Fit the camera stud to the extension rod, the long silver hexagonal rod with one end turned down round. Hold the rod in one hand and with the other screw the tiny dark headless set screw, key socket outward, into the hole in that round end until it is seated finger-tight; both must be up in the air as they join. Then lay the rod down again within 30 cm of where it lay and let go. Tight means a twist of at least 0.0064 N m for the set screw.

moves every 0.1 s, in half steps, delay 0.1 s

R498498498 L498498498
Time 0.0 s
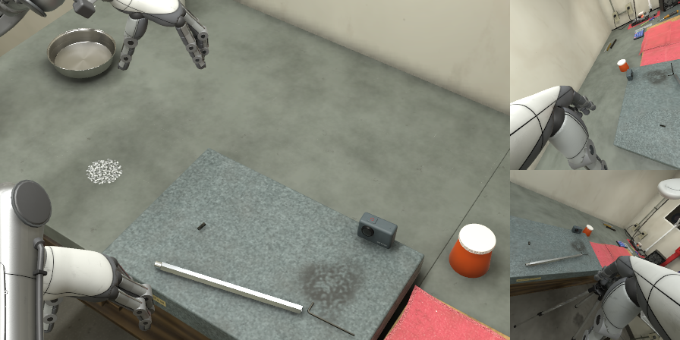C546 R452710391500600500598500519104t509490633i525612635m507613635r489613631e444679303 L465692497500600500402500481104t509510633i525388635m507387635r489387631e386694540

Ri499500500m500498500
Ri497500500m499479498r500489501
Ri494500500m498453484r499455493
Ri493500499m500442458r499437468
Rm501460454r500448443
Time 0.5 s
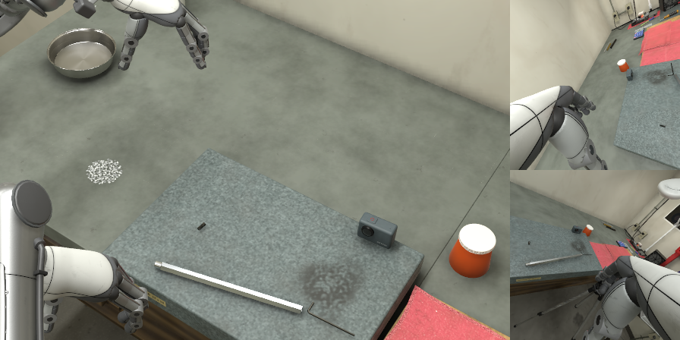C546 R452710391500600500598500519081t509490633i519612635m505563616r488566622e444679303 L465692497500600500402500481104t509510633i525388635m507387635r489387631e386694540

Rm502484468r500477450
Rr501495478
Rm500499493r501500493
Rm500500495r501501497
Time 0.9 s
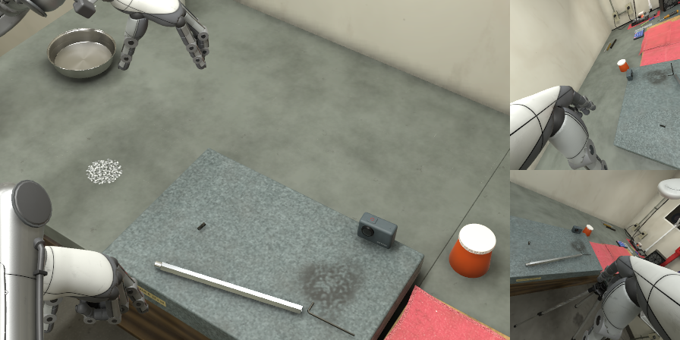C546 R452710391500600500598500519074t509490633i517612634m507547583r489542574e444679303 L465692497500600500402500481104t509510633i525388635m507387635r489387631e386694540

hold
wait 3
Li499500500m500504500
Li497500500m499525496r499517501
Li494500500m499554477r499546491
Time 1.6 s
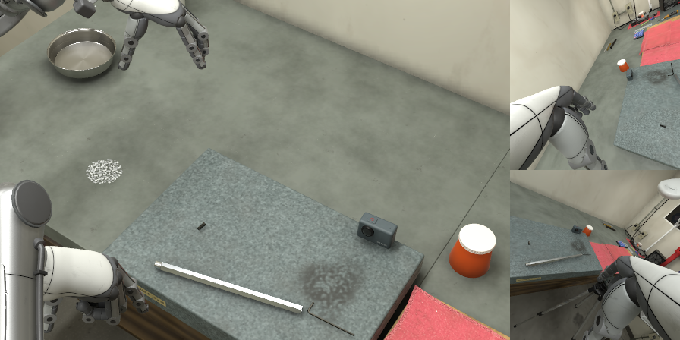C546 R452710391500600500598500519074t509490633i517612634m507547580r489544571e444679303 L465692497500600500402500481104t509510633i524387635m506391635r489387631e386694540

Li493500500m500556458r500565460
Lm501533455r501548443
Lm501512473r502520454
hold
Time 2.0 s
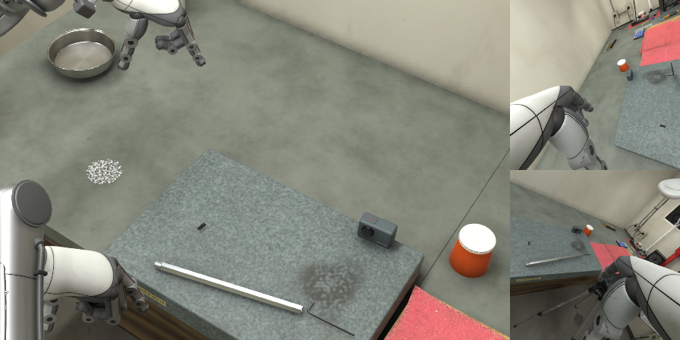C546 R452710391500600500598500519074t509490633i517612634m507547580r489544571e444679303 L465692497500600500402500481074t509510633i517389635m506451589r488457583e386694540

Lm500501494r500500494
hold
hold
hold
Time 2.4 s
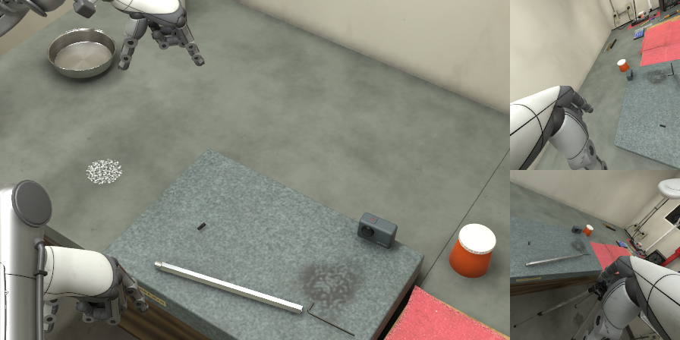C546 R452710391500600500598500519074t509490633i517612634m507547580r489544571e444679303 L465692497500600500402500481073t509510633i517389635m506453581r489457572e386694540

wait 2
R496500501502500500500
R494502509508500503500
R492504519513502506500e504508501
R489506526518504511500e504508501
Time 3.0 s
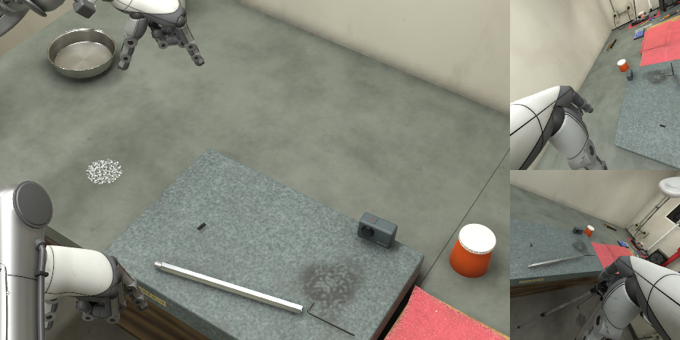C546 R451711393497600504598502519074t509490633i517612634m507547580r489544571e444679303 L465692497500600500402500481073t509510633i517389635m506453581r489457572e386694540

R485506538525506517500e504508501
R482506545533506520500e506518499
R478504553538508525500e506520499
R473500560543512532500e508522499
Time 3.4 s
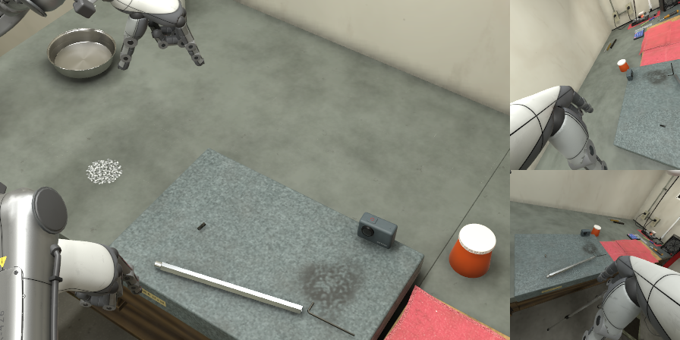C546 R447712403484595526598512516074t509490633i517612634m507547580r489544571e445681303 L465692497500600500402500481073t509510633i517389635m506453581r489457572e386694540

R470494566548516539500e508522499
R469486570553518546500e509528497
R471476572557522553500e509530497
R475464573560526562500e511536498
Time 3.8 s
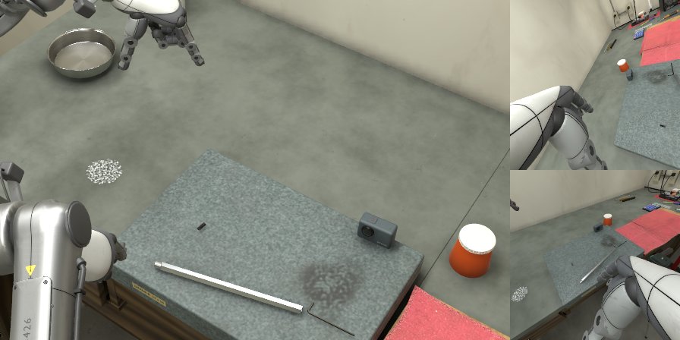C546 R440709420463571560592538512074t509490633i517612634m507547580r489544571e447686303 L465692497500600500402500481073t509510633i517389635m506453581r489457572e386694540

R479450571562530572500e511536498
R490440565563532581500e509538497
R503428560565534589500e509540496
R522420549565536599500e509542497
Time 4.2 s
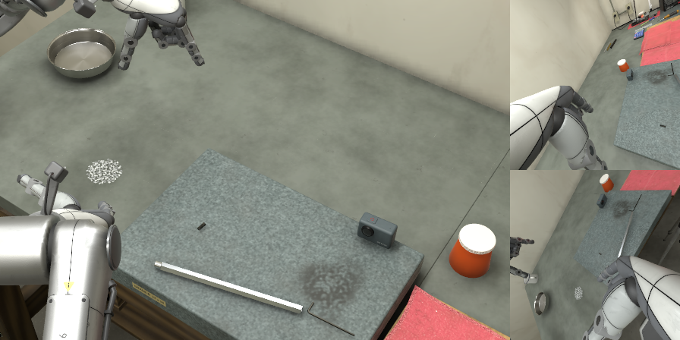C546 R438694436456513589562576519074t509490633i517612634m507547580r489544571e448692303 L465692497500600500402500481073t509510633i517389635m506453581r489457572e386694540

R542414536564536607500e509542497
R565416520565536613500e509548497
R586420506567536622500e509550497
R605428491569532635500e510554502
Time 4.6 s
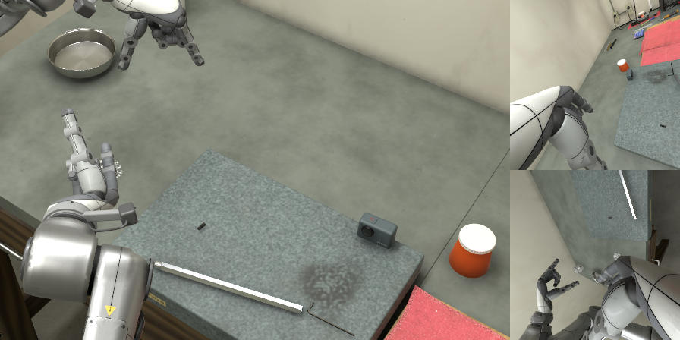C546 R452674441497450587500587550074t509490633i517612634m507547580r489544571e450699303 L465692497500600500402500481073t509510633i517389635m506453581r489457572e386694540

R618442477570526649500
R614462474568516653500
R591482482555506642500e513542521
R562498495542496626500e512532523
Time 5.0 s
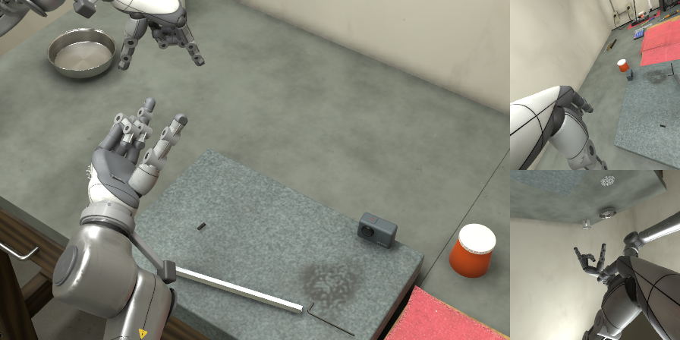C546 R478666436565453559444523580074t509490633i517612634m507547580r489544571e452707305 L465692497500600500402500481073t509510633i517389635m506453581r489457572e386694540

R536506504530490613500e510518522
R523512508522488604500e509512520
R516520511517488599500e507508516
R512532512513490596500e506504513
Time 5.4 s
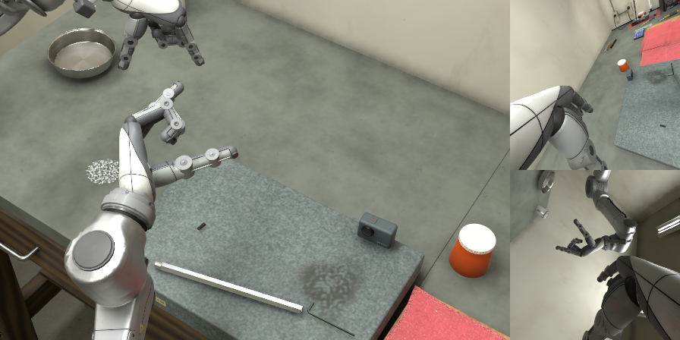C546 R486671438579502561444464574074t509490633i517612634m507547580r489544571e453708308 L465692497500600500402500481073t509510633i517389635m506453581r489457572e386694540

R508538512511492596500e504502509
R504542511507494593500e504496513
R501546508504498588500e504498513
R499548506497502583500e504496511
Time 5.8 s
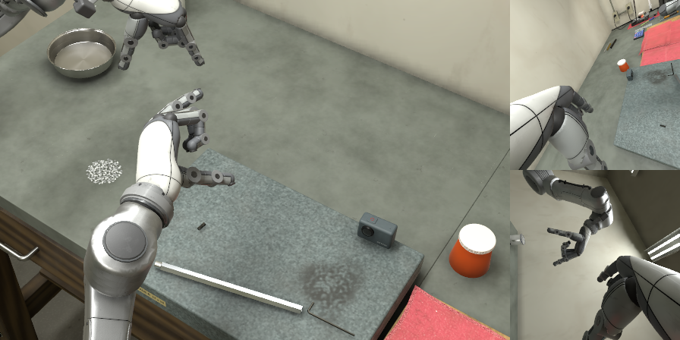C546 R487682441560547565478432569074t509490633i517612634m507547580r489544571e454708310 L465692497500600500402500481073t509510633i517389635m506453581r489457572e386694540

R498550500492508578500e504496511
R497550493485514572500e505492517
R495554483476516565500e505494517
R488552475470514555500e505494517
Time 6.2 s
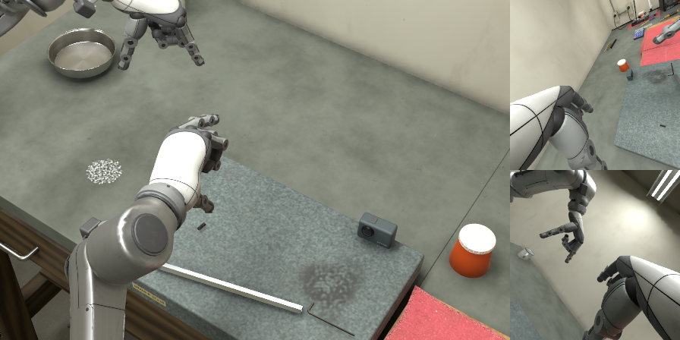C546 R486695440531578555520438576074t509490633i517612634m507547580r489544571e455707313 L465692497500600500402500481073t509510633i517389635m506453581r489457572e386694540

R481546468465512547500e505492517
R476540463465510538500e505488519
R473532460466506530500e505490519
R470526462467502524500e505498517
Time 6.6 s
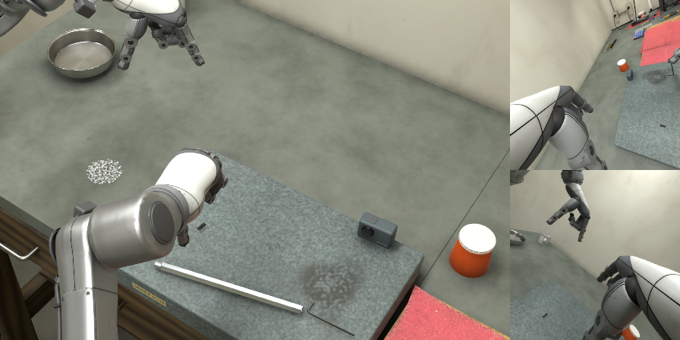C546 R480705432508594533540467586074t509490633i517612634m507547580r489544571e455706315 L465692497500600500402500481073t509510633i517389635m506453581r489457572e386694540

R468520462470498521500e505494519
R470516464472496519500e503494515
R471512468477496516500e503494515
R474506473479496513500e504500513
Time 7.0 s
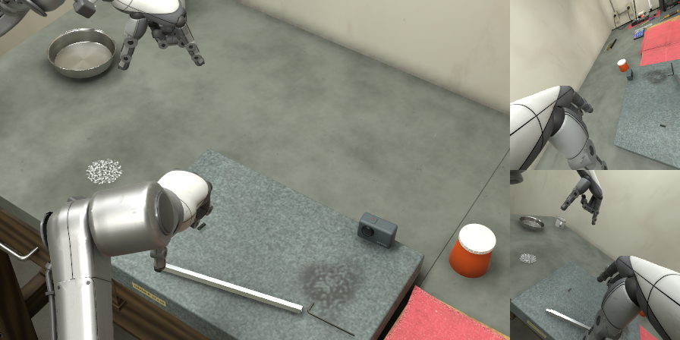C546 R474709425494599514541490591074t509490633i517612634m507547580r489544571e456705318 L465692497500600500402500481073t509510633i517389635m506453581r489457572e386694540

R480504476484496509500e502496511
R485502481488496508500e501496506
R488502488493498505500e501500504
R493500493e503506507
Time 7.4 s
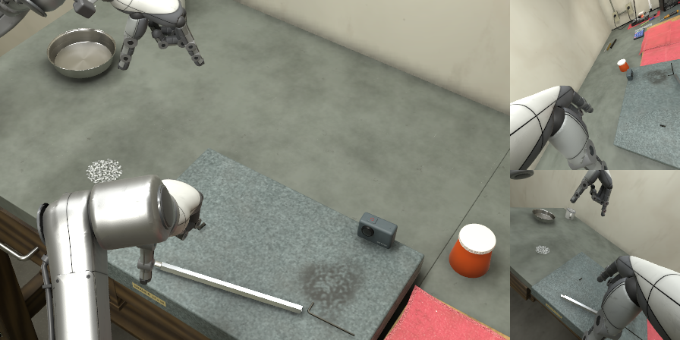C546 R470710420489599505539500592074t509490633i517612634m507547580r489544571e456704319 L465692497500600500402500481073t509510633i517389635m506453581r489457572e386694540

Re501502504
hold
hold
hold
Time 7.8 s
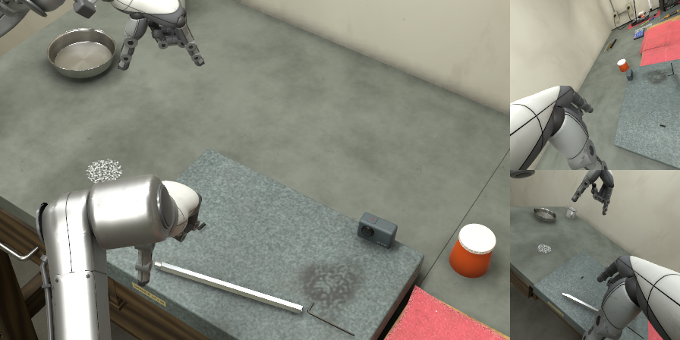C546 R470710420489599504539501592074t509490633i517612634m507547580r489544571e456704319 L465692497500600500402500481073t509510633i517389635m506453581r489457572e386694540

hold
R496498497
R495498495
hold
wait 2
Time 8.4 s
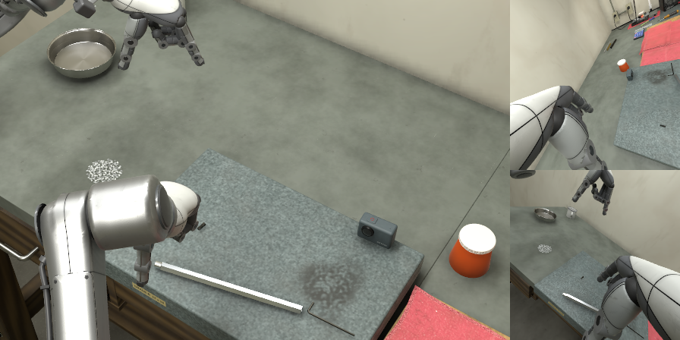C546 R470710420489599504539500592074t509490633i517612634m507547580r489544571e456704318 L465692497500600500402500481073t509510633i517389635m506453581r489457572e386694540

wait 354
R500504502t500503501i499495502 Lt500497501i499501501
R503510507t501506501i500490502 Lt501494501i499505501
R504518509t502509501i500487501 Lt502491501i500508501
R506524511t502510500i500489500 Lt502490500i500509500
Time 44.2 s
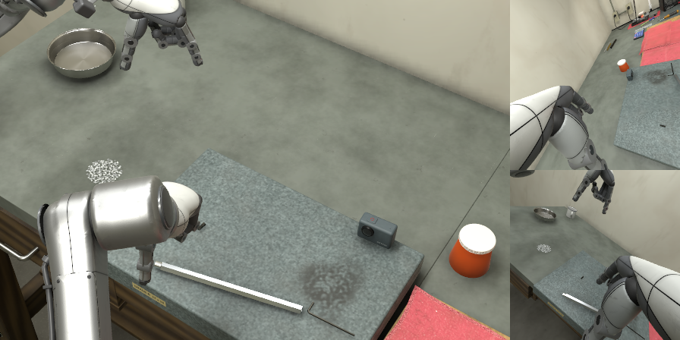C546 R471712421488599504539501592062t510496634i516602636m507547580r489544571e456705319 L465692497500600500402500481064t510504634i516395636m506453581r489457572e386694540

R509530516t502509500i500491498 Lt501491500i500510500
R511534518t502509498i500491494 Lt502491498i500510497
R513540521498500500500t502509495i500490492 Lt502491495i500510494
R514544523t502510492i500491490 Lt502490492i500510491
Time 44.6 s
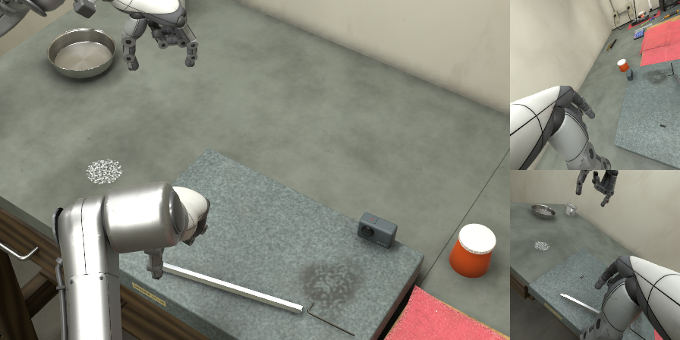C546 R473720426488599504539501592042t512509632i516588630m507547580r489544571e457710322 L465692497500600500402500481044t512491632i516409633m506453581r489457572e386694540

R514542523t502510490i500491494 Lt502490490i500509491
R511542520t502510493i501491497 Lt502490493i500509494
R509540516t502509496i501491499 Lt502491496i501509497
R508538514t501507499 Lt501493499i501510500
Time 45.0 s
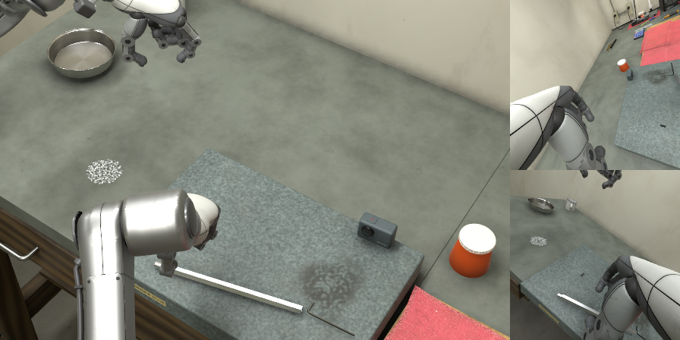C546 R476729430488599503539502592024t515522622i517576624m507547580r489544571e458715326 L465692497500600500402500481025t515478623i517421624m506453581r489457572e386694540

R506536511t501505500 Li501510500
R503534507t501504500 Lt501497500i501505500
R502534502t499494501 Lt501497500i501505500
R500530500t500503499i501492498m500500499r500500499 Lt500496500
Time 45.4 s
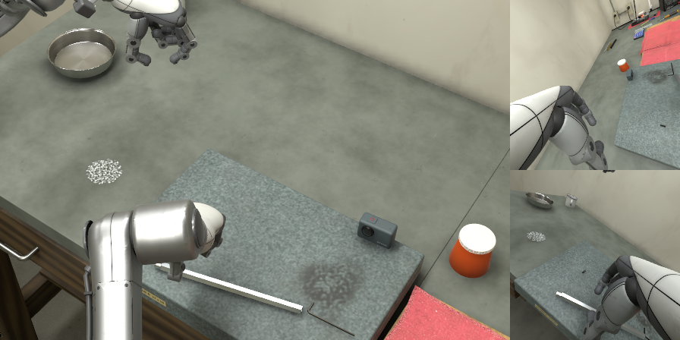C546 R478737432488599503539502592019t516525623i518573623m507547580r489544571e458720327 L465692497500600500402500481016t516473622i518430624m507453580r489457572e386694540

R498526498t500502500i500499500m500500501r500499500 Lt501495500
R496522497t500506498i500497499m500499500 Lt501495500
R498518498t500502500i499503501m500500501r500500501 Lt500498500
R498516498 Lt500496499i500505498m500500499r500499499
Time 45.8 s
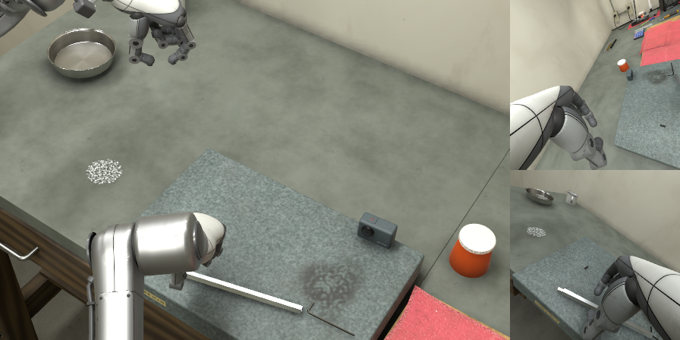C546 R478742433489599503539501592014t516529622i518570623m507547580r489543571e458723326 L465692497500600500402500481009t517468622i519432624m507453580r489457572e386694540

R498514498 Lt500499500i499501500m500501500
R496510497i500501500 Lt500498500m500500501
Li500498500m500500501r500500501
R498500498 Li500499500
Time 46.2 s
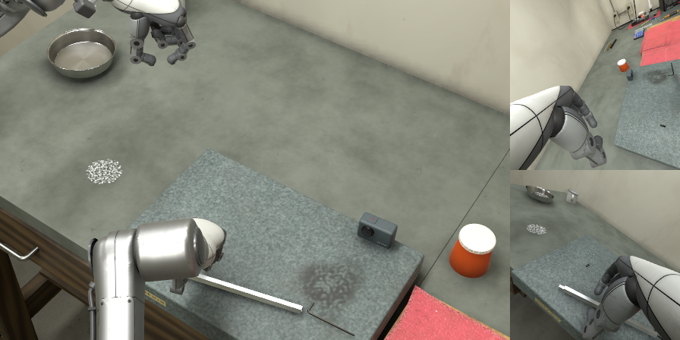C546 R477744433488599503539501592015t516529622i518573623m507547580r489543572e458725326 L465692497500600500402500481007t517466622i518433624m507453580r489456571e386694540

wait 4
L497496495
L495496495
L495496495
hold
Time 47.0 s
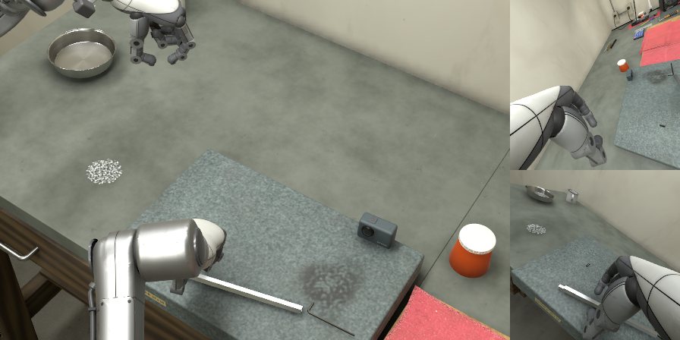C546 R478744433488599503539501592015t516529622i518573623m507547580r489543572e458725326 L464692497500600500402500481007t517466622i518432624m507453580r489456572e386694540

hold
hold
R507512507
R516524515
R519534516
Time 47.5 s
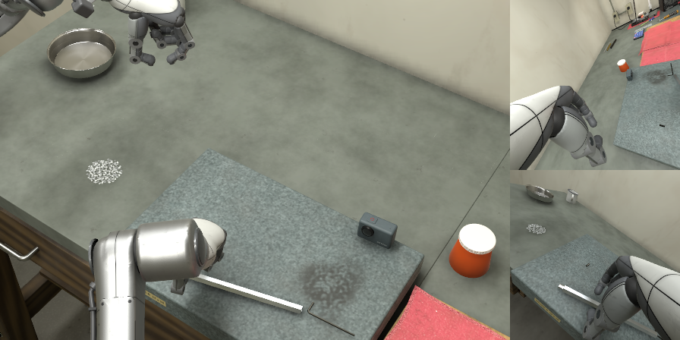C546 R479746434488599503539501592015t516529622i518573623m507547580r489543572e458726328 L464692497500600500402500481007t517466622i518432624m507453580r489456572e386694540

R514536513
R505532505
R500524500
hold
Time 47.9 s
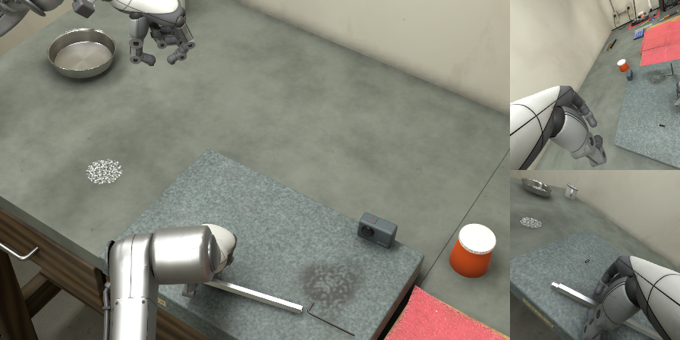C546 R482753436488599503539502592015t516529622i518573623m507547580r489543572e458730329 L464692497500600500402500481007t517466622i518432624m507453580r489456572e386694540

R498502498
hold
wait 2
R498500498
R496502497
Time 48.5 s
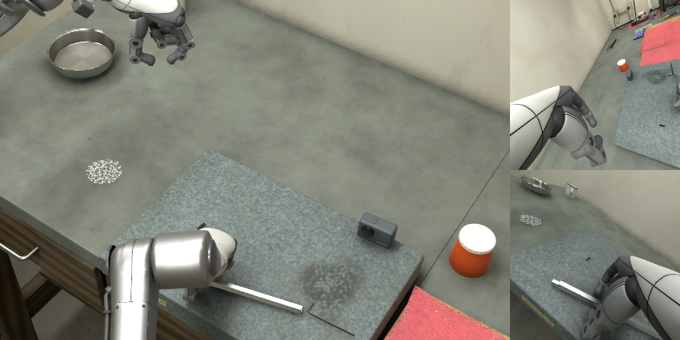C546 R482754436488599503539501592015t516529622i518573623m507547580r489543572e458730329 L464692497500600500402500481007t517466622i518432624m507453580r489456572e386694540

R496504497
R498502498
R498502498
R498502498
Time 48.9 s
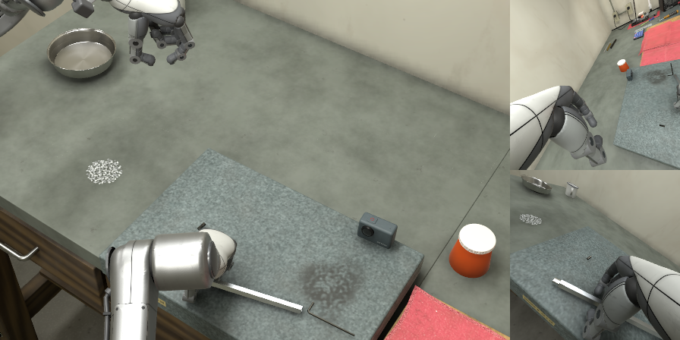C546 R482755436489599503539501592015t516529622i518573623m507547580r489543572e458731329 L464692497500600500402500481007t517466622i518432624m507453580r489456572e386694540

hold
hold
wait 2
R498500498
R498502498
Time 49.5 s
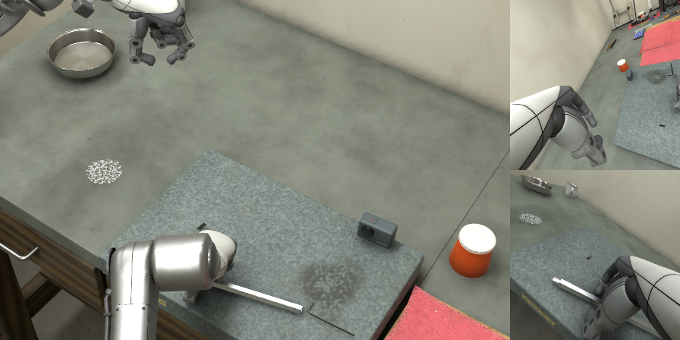C546 R482756436489599503539501592015t516529622i518573623m507547580r489543572e457731329 L464692497500600500402500481007t517466622i518432624m507453580r489456572e386694540

hold
hold
R496500497
hold
R498500498
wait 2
Rt500502500i500499501
